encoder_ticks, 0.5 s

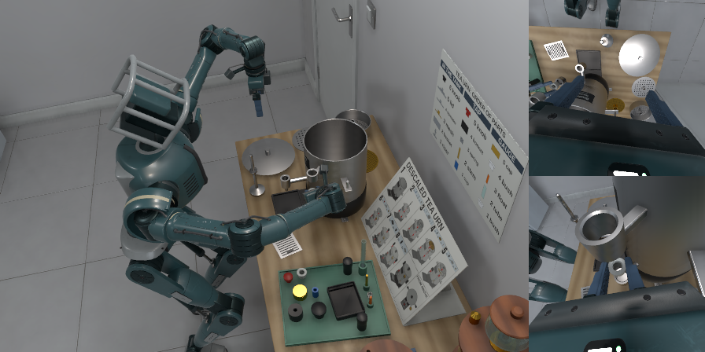R joints 103 26 -116 71 -17 66 -91, 508 -20 182, -28 74 -61, 93 36 1, 28. L joints 140 50 -102 106 129 -107 59, 350 221 379, 0 0 -100, 0 100 0, 110. Torso joints 332. Base. Camera 518 -1146 1432, -10 69 -71, 99 2 -11
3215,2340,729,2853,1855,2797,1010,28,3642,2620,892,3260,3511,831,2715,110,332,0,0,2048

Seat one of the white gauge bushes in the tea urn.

3206,2342,728,2850,1848,2793,1000,17,3642,2620,892,3260,3511,831,2715,110,332,0,0,2048
